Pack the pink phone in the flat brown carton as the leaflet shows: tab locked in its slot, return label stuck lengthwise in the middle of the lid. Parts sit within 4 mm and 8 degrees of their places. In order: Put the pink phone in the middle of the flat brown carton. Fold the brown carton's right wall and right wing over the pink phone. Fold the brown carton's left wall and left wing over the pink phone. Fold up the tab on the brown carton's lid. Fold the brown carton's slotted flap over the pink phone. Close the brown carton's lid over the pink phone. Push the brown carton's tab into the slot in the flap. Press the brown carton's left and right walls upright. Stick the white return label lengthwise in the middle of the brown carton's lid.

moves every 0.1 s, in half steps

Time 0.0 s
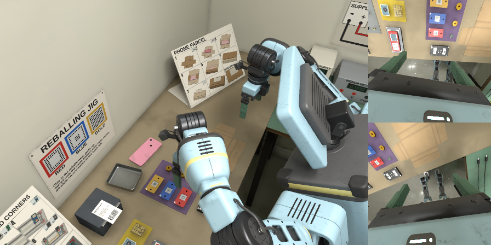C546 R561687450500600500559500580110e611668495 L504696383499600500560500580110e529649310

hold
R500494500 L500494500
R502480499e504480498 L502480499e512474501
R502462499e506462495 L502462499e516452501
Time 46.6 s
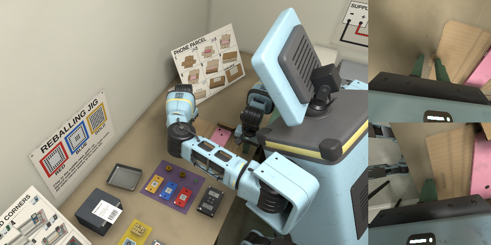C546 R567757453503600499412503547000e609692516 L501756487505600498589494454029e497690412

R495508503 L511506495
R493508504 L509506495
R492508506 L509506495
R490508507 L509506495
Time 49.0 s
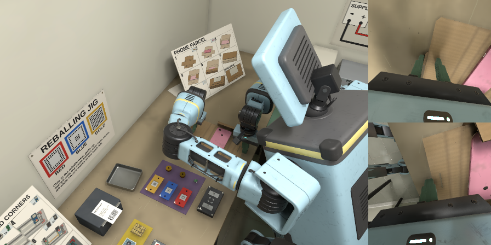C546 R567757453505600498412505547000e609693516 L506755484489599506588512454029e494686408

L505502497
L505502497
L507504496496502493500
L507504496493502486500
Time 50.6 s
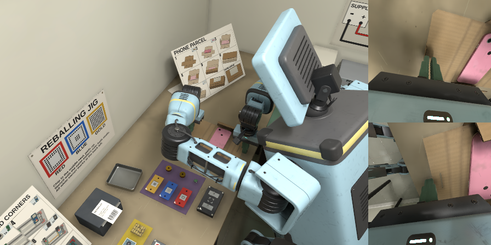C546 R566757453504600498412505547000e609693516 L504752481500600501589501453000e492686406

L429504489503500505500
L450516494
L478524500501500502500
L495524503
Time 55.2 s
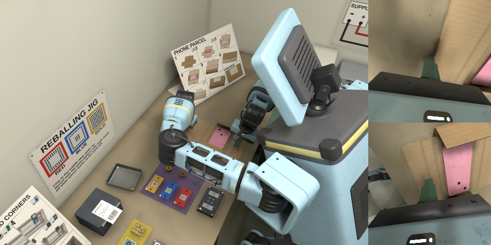C546 R556752458482598510414480546000e609687516 L498756479497600502588504454000e490688402

R484484508498500496500
R482486509497500495500
R482492509
R482500509498500496500
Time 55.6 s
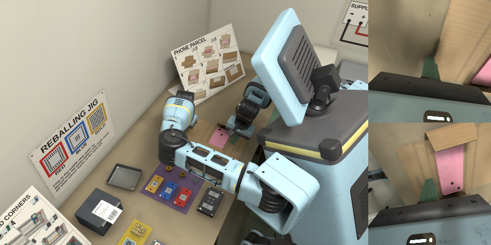C546 R553750460485599508413483547000e608686516 L498756479497600502588504454000e490688402

R487506509498500496500
R492508506498500496500
R495512503
R496514502499500498500
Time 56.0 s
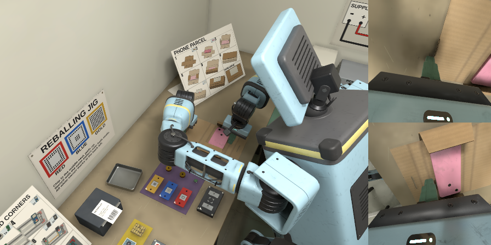C546 R551751462487599507413486547000e608687515 L498756479497600502588504454000e490688402

hold
R500502500
hold
hold
R523498488497500495500
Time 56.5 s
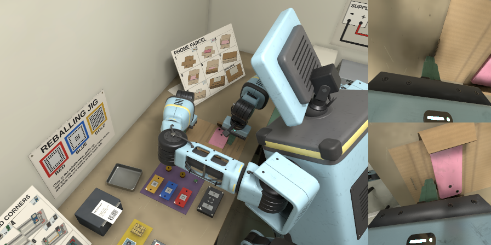C546 R550752462488599507413486547000e608687515 L498756479497600502588504454000e490688402

R550496474495500489500
R564500467494500488500
R566504466493500486500e507504505
R555510472492500484500e504506503
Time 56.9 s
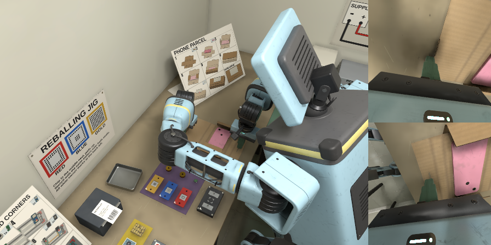C546 R562752455497600502412496547000e609688516 L498756479497600502588504454000e490688402

R537516481493500486500
R520518490
R507516496
R499516498
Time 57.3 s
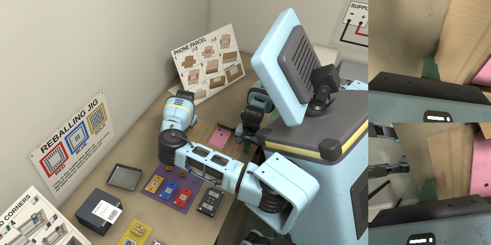C546 R568756453503600499412503547000e609691516 L498756479497600502588504454000e490688402

R497514499
R498508501
R496506502
R493506504
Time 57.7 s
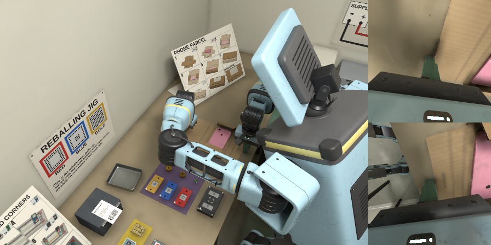C546 R568757452503600499412503547000e609692516 L498756479496600502588504454000e490688402

R491506505
R489506505500500500500
R488506508
R488506508
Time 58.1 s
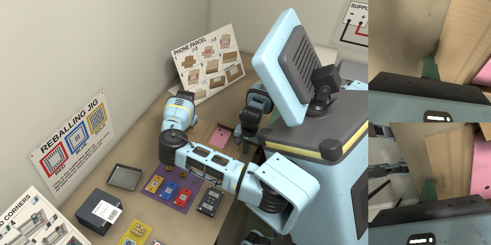C546 R567757453504600498412504547000e609692516 L498756479496600502589504454000e490688402

R488506508
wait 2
R493504504
R493502504
R493498504
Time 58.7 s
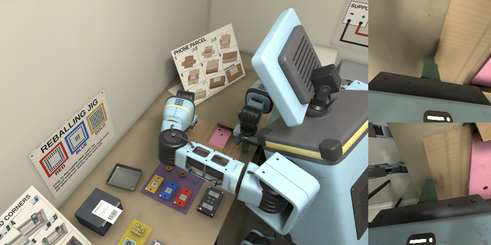C546 R566757453504600498412505547000e609692516 L498756479497600502589504454000e490688402

R493494504
R493488504504500507500
R491486505506500512500
R489484505509500518500
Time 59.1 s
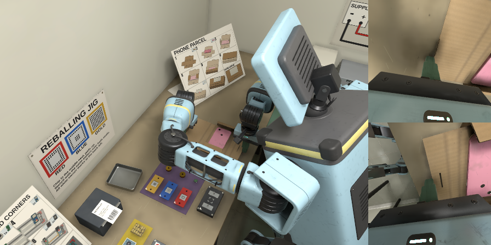C546 R566755453502600499412502547000e609690516 L498756479497600502589504454000e490688402

R488484506511502521500
R486484507512502523500
R482484509512500523500
R480484513511500521500
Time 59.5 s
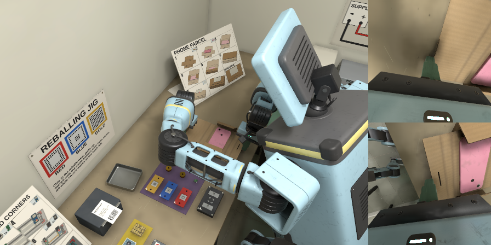C546 R565752454486599507413485546000e609687516 L498756479496600503588504454000e490688402

R476488515508500516500
R474492516505500511500
R472496515
R477502512
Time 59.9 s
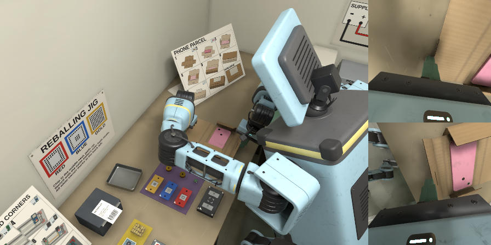C546 R562749455480597511414477545000e609686516 L497756479496600503589505454000e490688402

hold
hold
R497500504
R497502504
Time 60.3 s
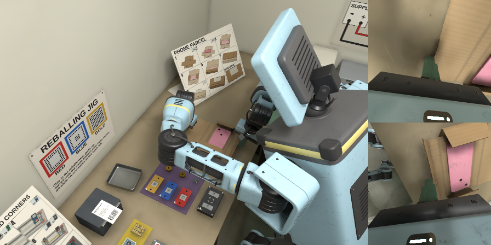C546 R560750456479597511414476545000e609686516 L497756479496600503589504454000e490688402

R492506506499502498500
R487514509497502495500e496500497
R484522508
R488526506499500498500
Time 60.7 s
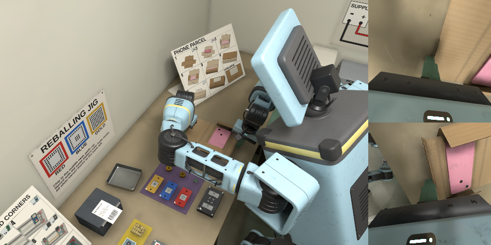C546 R559752457482598510414479546000e609687516 L497756479496600503589504454000e490688402

R491526505497500495500
R495522503495500491500
R496510502499500498500
R496502502503500505500
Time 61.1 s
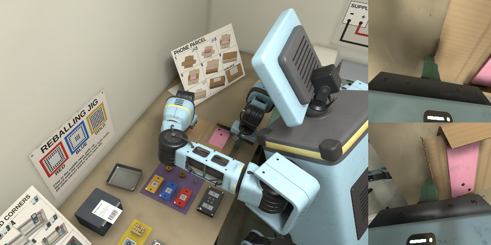C546 R558755458484598508413482546000e609688516 L497756479496600503589505454000e490688402

R496496505503500505500
R492488506
R488482506500500500500
R482480509499500498500
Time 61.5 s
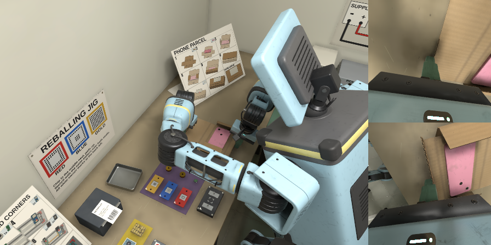C546 R558753458483598509413480546000e609687516 L497756479496600503589505454000e490688402

R475480513499502498500
R472484515500502500500
R468490516500502500500
R472498515500500500500
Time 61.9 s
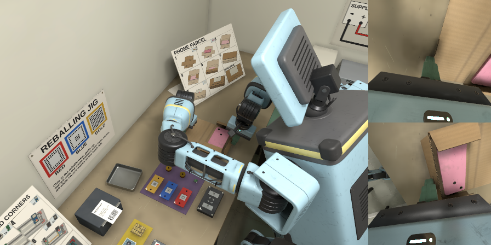C546 R553750460486599508413484547000e608685516 L497756479496600503589505454000e490688402

R481506512499500498500
R488512508499500498500
R490516507499500498500
R494520505
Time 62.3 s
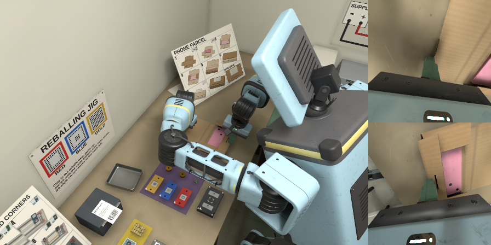C546 R551750461488599507413486546000e608686515 L497756479496600503589505454000e490688402

R497518504
hold
hold
hold
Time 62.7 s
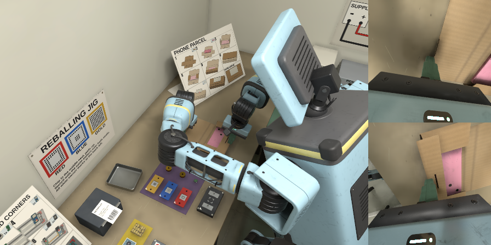C546 R551751461488599507413486546000e608686515 L497756479496600503589505454000e490688402

hold
L510504497
L512502496
L513498495
L513494495
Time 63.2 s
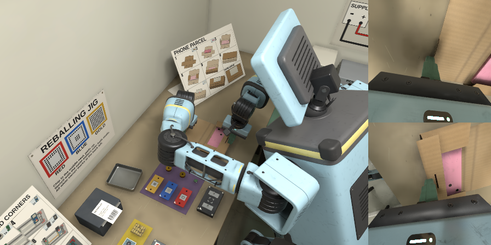C546 R551751461488599506412486546000e608686515 L497756479495600503589505454000e490688402

L513488495495500496500e503490505
L513486495496500493500e502488504
L516484496495502489500
L518486495493502486500
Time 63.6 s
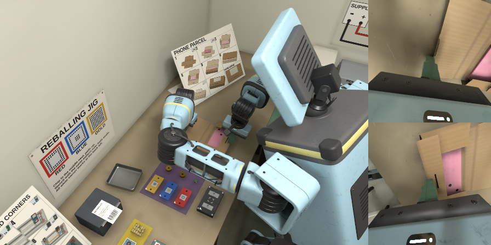C546 R551751461488599507412486546000e608686515 L498753478498600501589503454000e490686402

L514490497494502488500
hold
hold
hold
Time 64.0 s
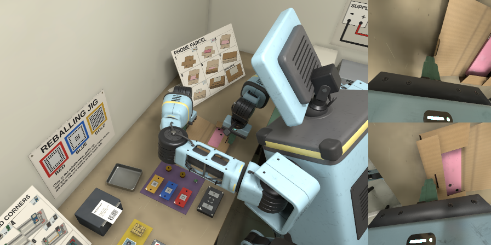C546 R551751461488599507412486546000e608686515 L498751478501600499589498454000e490686403

L511494499493500486500
L511484499488500477500
L516474496487500475500
L523468493489500479500
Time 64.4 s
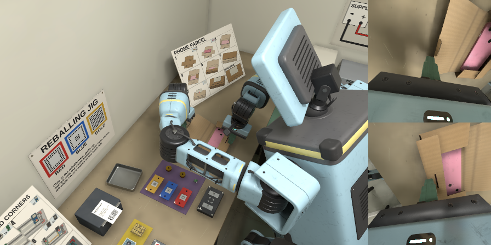C546 R551751461488599507412486546000e608686515 L499748477513599493588486455000e492686405

L532468488
L539472484497502495516
L544480480496502493500
L544490482495500491500e495494489
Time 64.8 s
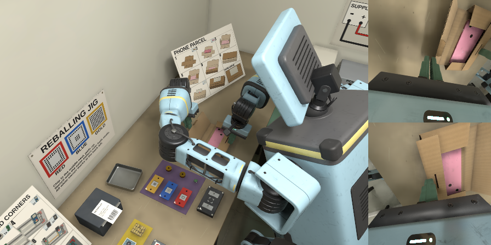C546 R551751461488599507412486546000e608686515 L504741475517598491587480455005e491683403

L550510483495500491500e496500493
L551514490496500493500
L543528500
L532538515
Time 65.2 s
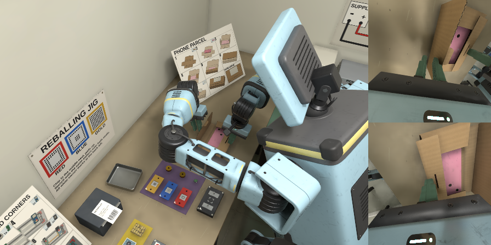C546 R551751461488599507413486546000e608686515 L515743472522597488586475456016e491685403

L520542521
L510542524
L500538522503500501500
L496534518504500503500
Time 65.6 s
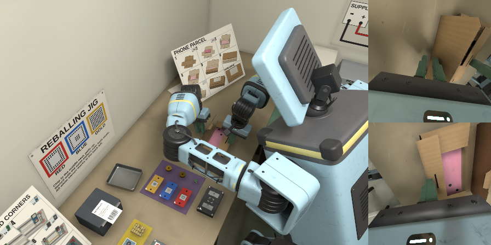C546 R551751461488599507413486546000e608686515 L518751477523597488586475455016e494689408

L495526512504500507500
L498518505504500507500
L504504498
L507492496499500498500
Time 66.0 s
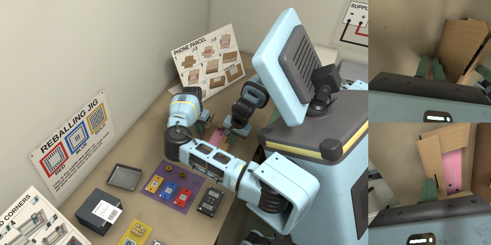C546 R551751461488599507413486546000e608686515 L518754478519598491587479455015e494690408

L512484494
L516482492497500495500
L520482490496502493500
L522486486495502491500
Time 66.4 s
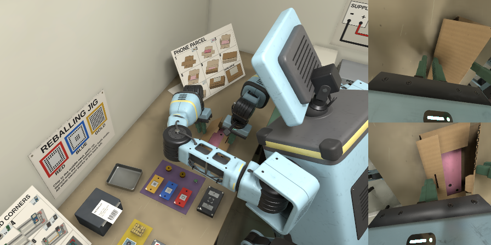C546 R551751461488599506413486546000e608686515 L520751477522597489586476455015e494689408

L522492486494500488500e499496503
L520498487491500487500e501502502
L520502490492500488500
L516504492495502491514
